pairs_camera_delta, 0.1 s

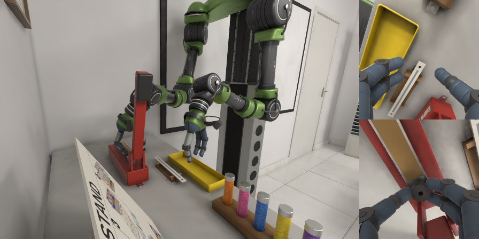R -183 123 663, -2 97 24, 98 -4 21, 18, tips 0 -18 144, 12 18 145, -12 17 146. L 50 117 586, -2 97 23, -56 18 -81, 42, tips 0 30 146, 12 -29 147, -12 -29 147. Base. Camera 1176, 2 -97 -23

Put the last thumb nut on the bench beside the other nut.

R: position x=+0 y=-3 z=+0 rotation rx=+0.0 ry=+0.0 rz=+0.0 grip=-15 thumb thumb_x=+0 thumb_y=+12 thumb_z=-4 index index_x=+0 index_y=-9 index_z=-3 middle middle_x=+0 middle_y=-10 middle_z=-3 | L: position x=+0 y=+0 z=+0 rotation rx=+0.0 ry=+0.0 rz=-0.1 grip=+1 thumb thumb_x=+0 thumb_y=+0 thumb_z=+0 index index_x=+0 index_y=-1 index_z=+0 middle middle_x=+0 middle_y=-1 middle_z=+0 | base forward=+0 left=+0 turn_left=+0.0
